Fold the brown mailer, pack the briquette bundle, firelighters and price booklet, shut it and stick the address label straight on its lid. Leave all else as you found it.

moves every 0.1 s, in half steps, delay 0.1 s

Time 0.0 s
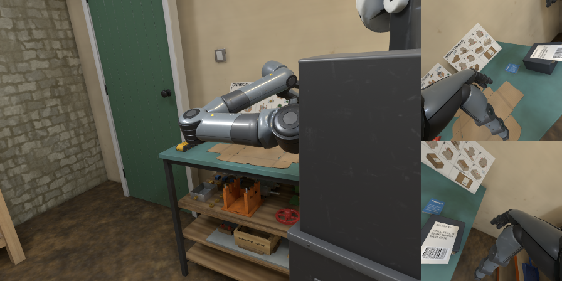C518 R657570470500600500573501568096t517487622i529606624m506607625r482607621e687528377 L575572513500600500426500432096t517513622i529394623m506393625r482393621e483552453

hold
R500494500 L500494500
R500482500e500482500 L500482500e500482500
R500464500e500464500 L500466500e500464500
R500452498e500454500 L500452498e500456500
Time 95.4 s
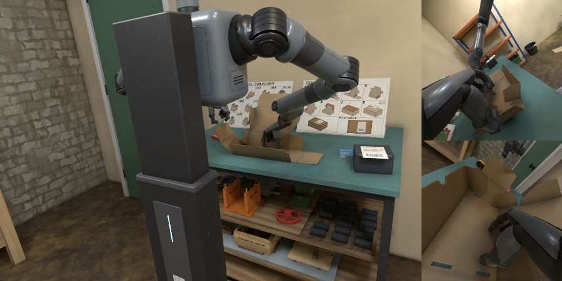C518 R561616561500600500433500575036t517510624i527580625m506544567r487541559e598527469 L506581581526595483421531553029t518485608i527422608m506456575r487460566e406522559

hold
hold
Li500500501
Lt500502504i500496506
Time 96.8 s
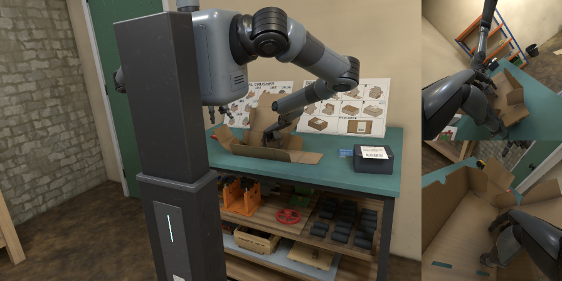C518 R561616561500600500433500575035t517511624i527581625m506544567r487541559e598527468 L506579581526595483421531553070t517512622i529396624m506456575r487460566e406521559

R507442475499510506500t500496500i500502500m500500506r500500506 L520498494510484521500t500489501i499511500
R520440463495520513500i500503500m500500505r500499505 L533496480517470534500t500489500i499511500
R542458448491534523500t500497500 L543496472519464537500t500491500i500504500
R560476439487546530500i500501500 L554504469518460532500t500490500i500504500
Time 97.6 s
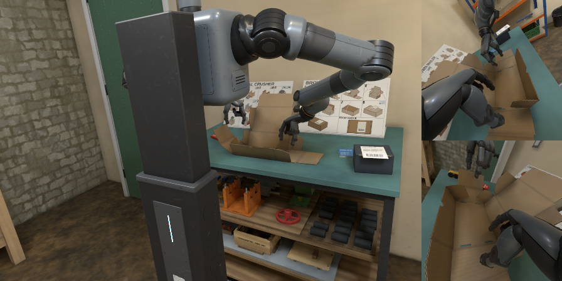C518 R576603542471595494473498596036t517510624i527582625m506544575r487540567e607516443 L524583572498600499401498514040t517493624i527418625m506456575r487460566e414522564

R566492508493552531500 L564578459502460498500t499499500m500500501r500500501
R564494534496552530500 L545598473502472498500t500499500
R564496553498554530500 L526600485500482500500
R563496560500554531500e498512528 L514586493500488500500t500498500
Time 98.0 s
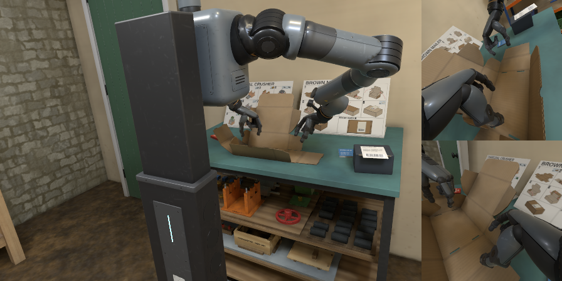C518 R590600543449586506512501599037t517510624i527582625m506544575r487540567e607515438 L538598563499600499401499486037t517491624i527419625m506456575r487459567e426541556

R558496562500554529500 L505568495t500500499i500503500
R556502561498550528500 L501552496t500494499i499508499m500500498r500500498
R553528558497536524500 L498528500t500501500i500501500m500501500r500501500
R543554556494522519500 Lt499500500i500497500m500500501
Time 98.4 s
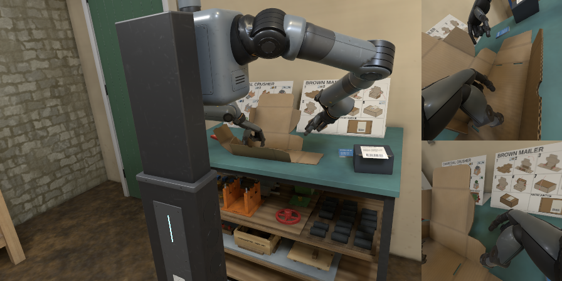C518 R602599557437573527549509587037t517510624i527582625m506544575r487540567e607518445 L540613562499600499402499480033t517489624i526422625m506456575r487459566e429548551

R521566547491510512500 L500502502t500501500m500500501r500500501
R496560536492502509500
R471550522
R457536511498500502500
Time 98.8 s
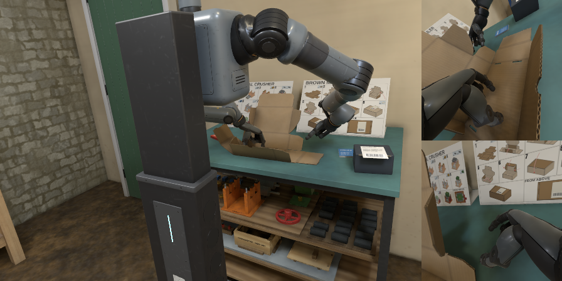C518 R607611567432567530555520581037t517510624i527582625m506544575r487540567e599530459 L540614563499600499402499480034t517488624i527419625m506456575r487460567e429548550

R471520502
hold
R500502500
hold
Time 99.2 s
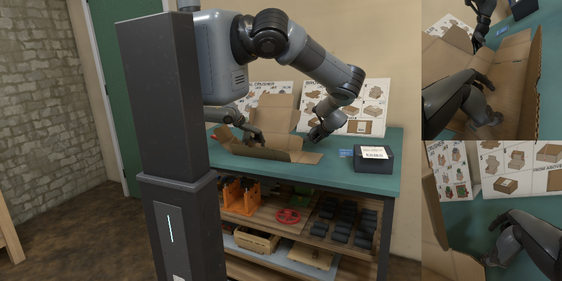C518 R601616568431566529555521581037t517510624i527582625m506544575r487540567e597533462 L540614562499600499402499480034t517488623i527419625m506456575r487460567e429548550

hold
hold
L498498498
R500498498 L497496495
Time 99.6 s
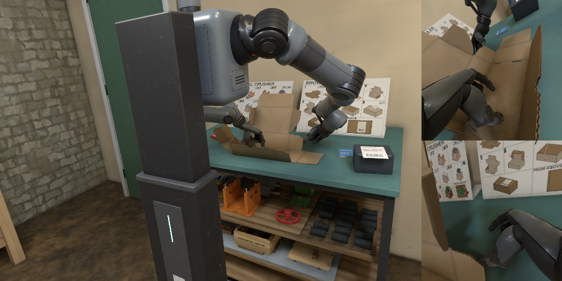C518 R601616569431566529555521581037t517510624i527582625m506544575r487540567e597533462 L540614562499600499402499480034t517488623i527419625m506456575r487460567e429548550

L497496497
L496498499
R498500500 L498500500
hold
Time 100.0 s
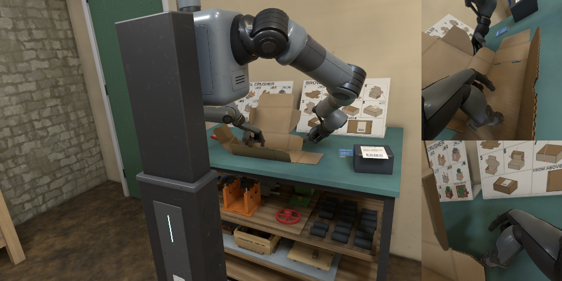C518 R601615568431566529555521581037t517510624i527582625m506544575r487540567e597532461 L539613562499600499402499480034t517488623i527419625m506456575r487460567e429548550

hold
L500506500
L500516500
L500524500
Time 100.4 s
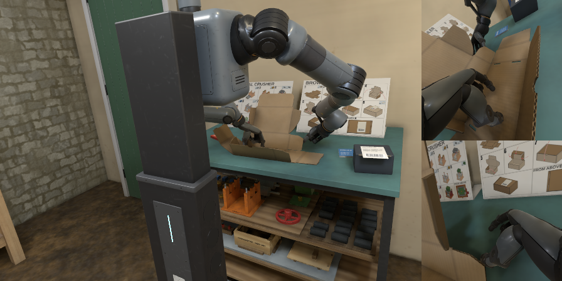C518 R601615568431566529555521581037t517510624i527582625m506544575r487540567e597532461 L539614562499600499402499480034t517488623i527419625m506456575r487460567e429548550

L500526498
L496528499
L494530499i500496500
Li500496501
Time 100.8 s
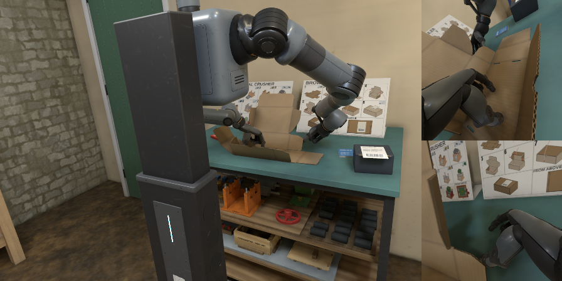C518 R601615568431566529555521581037t517510624i527582625m506544575r487540567e597532461 L540615562501600500402501481033t517489623i526422624m506456575r487460567e430549549

Li500495501
Li500494501
Li501493501
Lt500499501i501492501
Rt500505500i499495500
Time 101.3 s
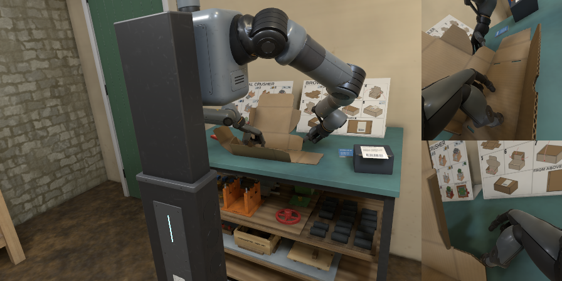C518 R600615568431566529555521581037t517510624i527582625m506544575r487540567e597532461 L540615562501600499402501481034t517489623i526422625m506456575r487460567e430549549

Lt500499501i501491501
Ri499495500 L494528499
Rt500503500i499495500 L494526499i501490500
Rt500503500
R503502503t500503500i499495500 L496524499
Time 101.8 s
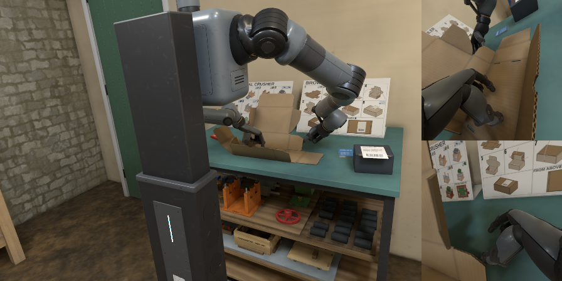C518 R601615568431566529555521581029t517515624i526576625m506544575r487540567e597532461 L540615562500600499402500481033t517488624i526421625m506456575r487460567e430549549

Rt500504500i499496500 Li501491501
Rt500504500i500496500 Lt500501500
Rt500504500i500496500
Rt500504500i500496500 Lt500501499i501490500
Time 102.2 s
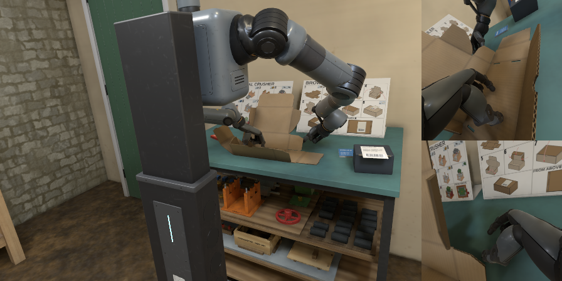C518 R601615568431566529555521581022t517519624i526571625m506544575r487540567e597532461 L540615562500600499402500481033t517488624i527420625m506456575r487460567e429549549

Rt500504500i500496500
Rt500505500i500496500
Rt500505500i500496500 L496524499t500501500i501490500
Rt500505500i500496500 Li501489500
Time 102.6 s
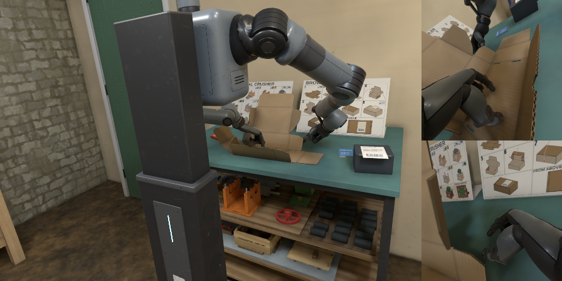C518 R601615568431566529555521581015t517524624i525566625m506544575r487540567e597532461 L540615562501600499402501481034t517488623i527420625m506456575r487460567e429549549

Rt500505500i500496500 Lt500502500
Rt500505500i500495500
Rt500505500i500495500
Rt500505500i500495500 Lt500502501
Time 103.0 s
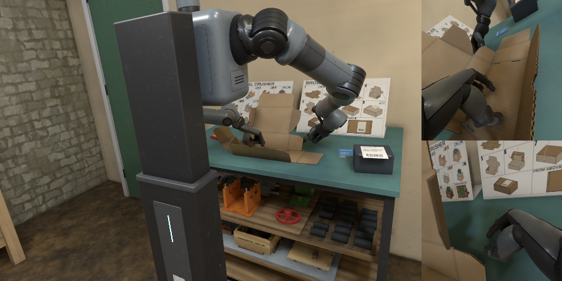C518 R601615568431566529555521581006t517530624i525561625m506544575r487540567e597532461 L540615562501600499402501481034t517488623i527420625m506456575r487460567e429549549

Rt500505500i500495500
Rt500505500i500495500 Lt500503501i501489500
Rt500505500i500495500 Lt500501500i501493499
Rt500505500i500495500 Lt500496500i500503500m500500499r500500499
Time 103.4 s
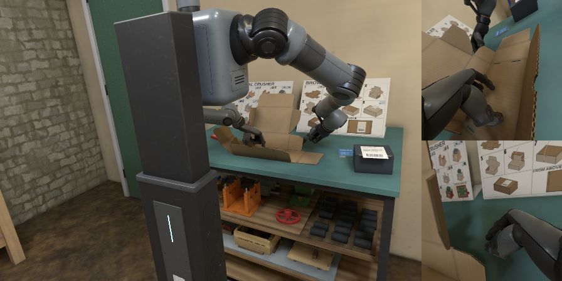C518 R601615568431566529555521581000t517536624i524555625m506544575r487540567e597532461 L540615562501600499402501481035t517488624i527416625m506456575r487460567e429549549

R493502494498500502500t500505500 Lt500491499i499508499m500500497r500500497
R477500475490500508500t500504499i499495499e521476480 Lt501489499i499511499
R459494461489502514500t501509497i499490496m500500498r500500498 Lm500500497r500500497
R451482463497504516500t501507497i500492497m500500497r500500497 Lt501490500i499510500m500500497r500500497
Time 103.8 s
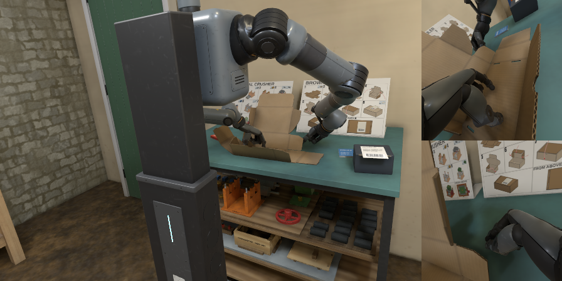C518 R598615565430566527554525580000t517540624i524552625m506544575r487540567e599530459 L540615562500600499402500481035t516488623i527417624m506456573r487460564e430549549

R445480472504504517500t501504499i500499499m500500497r500500497 Lt501494500i500507500m500500497r500500497
R442486485510506521500t501503500i500502501 Lt501497500i500505500m500500497r500500497
R445494500512506521500m500500501r500500501 Lt501499500i500503500m500500497r500499498
R454498515511506517500t501503499m500500502 Lt501500500m500500499
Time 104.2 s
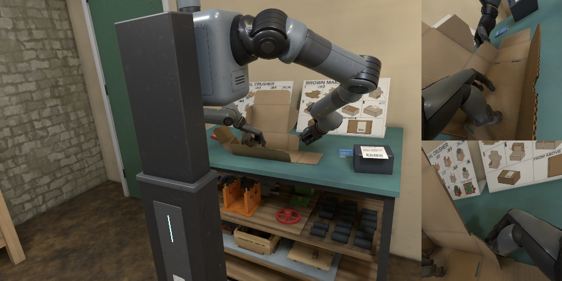C518 R587611559423556531554530578000t515539624i524549624m506544572r487540564e602527450 L540615562500600499402500481031t516485623i527420624m506456569r487460561e430549550

R461502520510504512500t501502499i500498499 L492526498i500502500m500500501r500499501
R470504518509502504500t501503499i499494498 Lt501500500i500501500m500500502r500500502
R475506513509500498500t501501499i499495498m500500497r500501498 Li500500501m500500503r500501503
R479506510509500494500t501499500i500499499m500500498r500501499 Lt501500501m500500503r500501503
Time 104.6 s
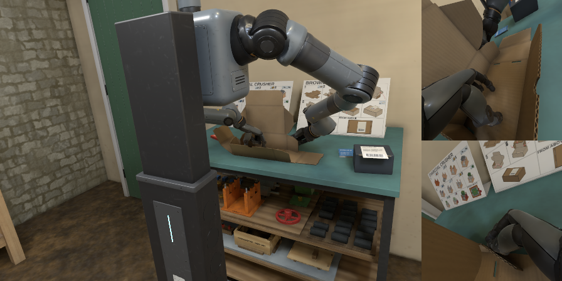C518 R580610562420546538554529579000t515543623i524551625m506544573r487540565e599533449 L540616562500600499402500481032t516487623i526421624m506456569r487459561e430549549

R480506506509500494500m500500499
R480508506508500493500m500500501r500500501 Lm500500502r500500502
R485510505508500493500
R485510503509498494500m500500501
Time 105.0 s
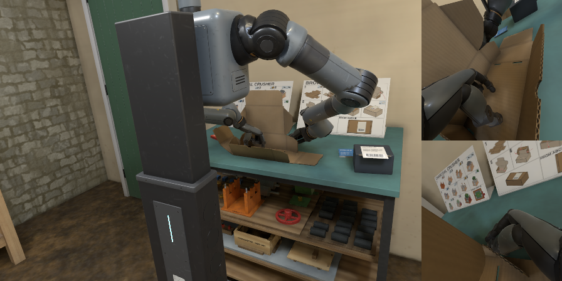C518 R578610563422547541556521581000t514543623i524551625m506544572r487541564e598535448 L540615561500600499402500481033t515489624i526424625m506456572r487460564e430549550

R487512501509500494500 L491524502i500496501m500500501r500500501
R489514502508500493500t501499500
R491512502506500493500
Rt501499500 Lt502499500
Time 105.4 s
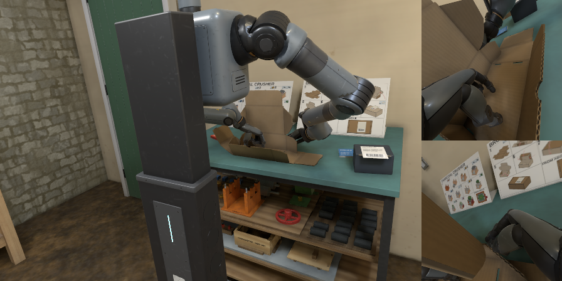C518 R577610564424548544555513582000t515543623i524551625m506544573r487541565e594540446 L540615561500600499402500481033t515489624i526424625m506456573r487460565e430549550

hold
Lm500500501
hold
Rt500499499i500501500
Rt500498499
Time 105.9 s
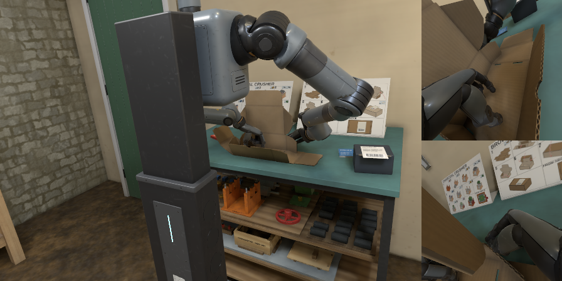C518 R577610564425548544556511582000t515543623i524551625m506544573r487541565e594541445 L540615561501600499402501481033t515489624i526424625m506456574r487460565e429549550

Rt500498499i500500499
Rt500499499i500499499m500500498r500500499
Rt500496500i500503500m500500499
R492510498498502502500t500483502i502517503m500500501r500499500
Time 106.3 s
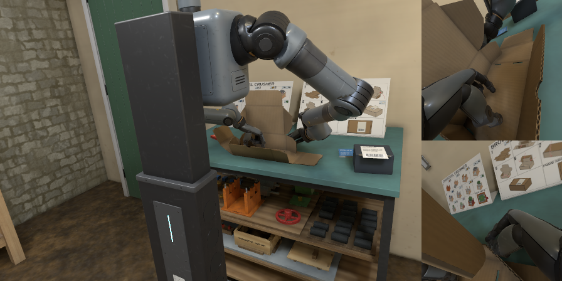C518 R577610564425548544556511582000t514543621i524550625m506544572r487541564e594541445 L540615561501600499402501482033t514489624i526424625m506456574r487460565e429549550

R497510497t498469502i503533503m500500503r500499502
R503506497t498470501i503531501m500500503r500500503
R508504493500500500500t500469500i502523498r500500502
R515502489t503475499
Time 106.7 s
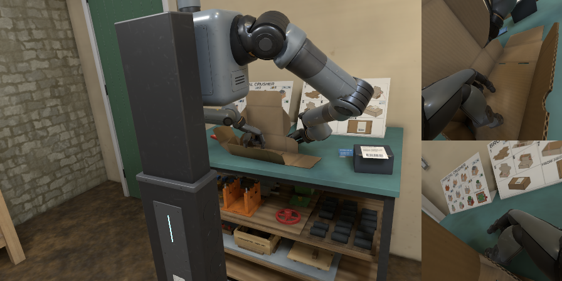C518 R578610563424548544556512582024t513521623i526579628m506544574r487540566e594541445 L540615561501600499402501481036t515492624i526423625m506456574r487460565e429549549

R522502484497500497500t505479499i500504498
R528502482493500492500t505485499i500500499e524468495
R530502484491498486500t504490499
R534502487487498483500t502495500
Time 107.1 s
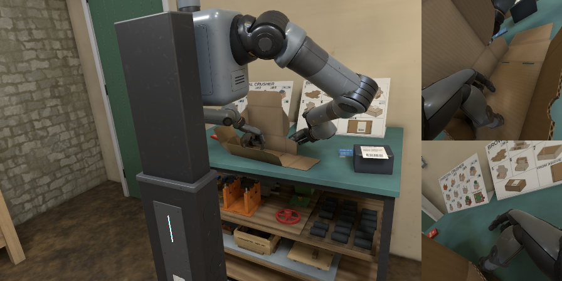C518 R582610560426552543556512582045t518503623i527584625m506544575r487540567e596538443 L540615561501600499402501481037t516492624i526422625m506456574r487460565e429549549

R528484475494498482500t500499500
R514456454506498483500t499502500i500499500
R498438434512498484500t499503500
R478440430505500485500t499503501
